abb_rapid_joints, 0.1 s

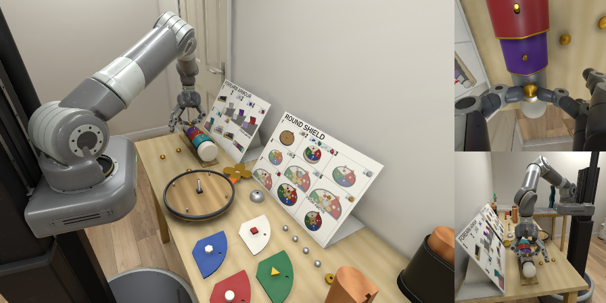R joints -39 63 37 70 -55 69 -120, 398 590 103, -3 1 -100, -100 0 3, 18, tips 0 -21 157, 30 95 176, 0 20 159, -30 95 176. Torso joints 779. Base. Camera 239 -549 657, 25 81 -53, 96 -30 0
MoveAbsJ [-39.0,62.7,36.9,70.2,-55.3,69.4,-119.9], vmax, fine, tool0;
g_MoveTo 17.5;
Set_thumb [0.0,-21.3,156.7];
Set_index [30.3,95.0,176.3];
Set_middle [0.0,19.5,158.9];
Set_ring [-30.3,95.1,176.1];
Set_torso [779.2];
Set_base [0.0,0.0,0.0];

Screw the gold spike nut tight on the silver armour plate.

MoveAbsJ [-39.5,63.1,36.1,70.0,-54.7,69.2,-116.1], vmax, fine, tool0;
g_MoveTo 2.3;
Set_thumb [0.0,-8.6,150.0];
Set_index [30.3,94.8,176.4];
Set_middle [0.0,-1.7,147.7];
Set_ring [-30.3,95.2,176.0];
Set_base [-0.1,0.0,0.0];
